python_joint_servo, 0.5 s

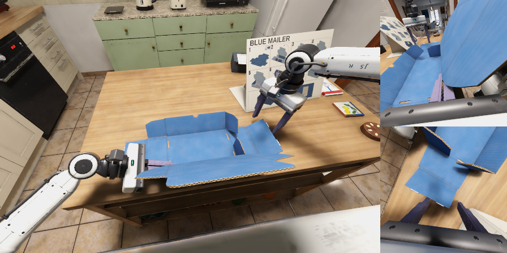R joints 104 58 -120 94 -85 72 -78, 477 -364 904, 0 -2 -100, 93 36 -1, 90. L joints 13 39 -39 115 89 -54 121, 341 -9 893, 1 -90 -44, -100 0 -1, 3. Torso joints 396. Base. Head -9 52. Camera 144 -11 1358, 62 -9 -78, -15 -99 0
right.servo_j([1.816, 1.013, -2.094, 1.633, -1.475, 1.262, -1.364])
right.gripper.move(0.090)
left.servo_j([0.227, 0.686, -0.675, 2.011, 1.559, -0.946, 2.117])
left.gripper.move(0.003)
torso.move(0.396)
base.move(0.000, 0.000, 0.000)
head.move(-0.151, 0.900)

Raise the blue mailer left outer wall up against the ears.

right.servo_j([1.841, 0.943, -2.048, 1.673, -1.438, 1.304, -1.246])
left.servo_j([0.229, 0.673, -0.682, 1.997, 1.563, -0.945, 2.111])
left.gripper.move(0.000)
head.move(-0.151, 0.898)
